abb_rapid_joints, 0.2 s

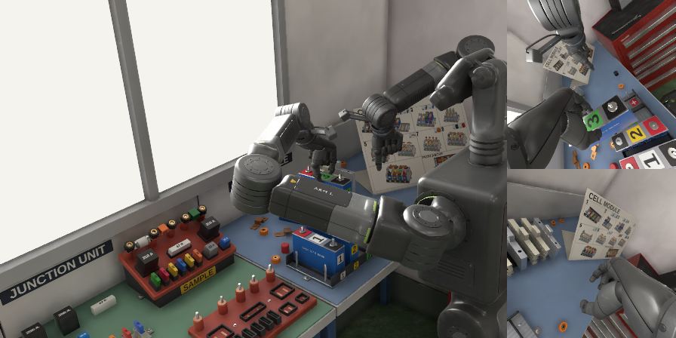R joints 135 35 -124 119 95 -98 141, 409 -229 1051, 0 1 -100, 35 -94 -1, 25, tips 15 19 124, 15 74 125, 6 44 74, -10 40 66, -22 39 59. L joints 110 30 -92 96 120 -61 -24, 437 0 1087, 0 1 -100, -6 100 1, 20, tips 15 -23 124, 15 -71 125, 6 -44 63, -10 -43 56, -22 -41 51. Torso joints 285. Base. Camera -412 1020 1724, 68 -61 -41, -69 -72 -8
T_ROB_R: MoveAbsJ [135.4,35.2,-124.0,119.1,94.5,-97.9,140.9], vmax, fine, tool0;
T_ROB_R: g_MoveTo 24.6;
T_ROB_R: Set_thumb [15.3,19.3,124.3];
T_ROB_R: Set_index [15.3,74.2,125.3];
T_ROB_R: Set_middle [6.2,43.5,74.0];
T_ROB_R: Set_ring [-10.1,40.2,66.0];
T_ROB_R: Set_little [-21.5,39.3,59.1];
T_ROB_L: MoveAbsJ [110.0,30.2,-92.0,95.6,119.6,-61.2,-23.8], vmax, fine, tool0;
T_ROB_L: g_MoveTo 19.6;
T_ROB_L: Set_thumb [14.8,-23.2,124.1];
T_ROB_L: Set_index [14.7,-71.1,125.3];
T_ROB_L: Set_middle [6.4,-44.5,62.8];
T_ROB_L: Set_ring [-10.5,-42.5,56.1];
T_ROB_L: Set_little [-21.8,-41.3,51.1];
Set_torso [284.8];
Set_base [0.0,0.0,0.0];

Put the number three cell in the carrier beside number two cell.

T_ROB_R: g_MoveTo 24.8;
T_ROB_R: Set_thumb [15.1,19.3,123.9];
T_ROB_R: Set_index [15.3,74.0,125.3];
T_ROB_R: Set_middle [6.2,43.6,74.1];
T_ROB_R: Set_ring [-10.2,39.9,65.4];
T_ROB_R: Set_little [-21.3,39.4,59.1];
T_ROB_L: MoveAbsJ [108.2,29.9,-94.4,103.4,115.5,-54.9,-19.5], vmax, fine, tool0;
T_ROB_L: g_MoveTo 4.3;
T_ROB_L: Set_thumb [19.9,-66.0,105.0];
T_ROB_L: Set_index [23.1,-26.5,103.3];
T_ROB_L: Set_ring [-10.7,-42.8,55.8];
T_ROB_L: Set_little [-21.1,-40.5,51.8];
Set_base [-0.1,0.0,0.0];
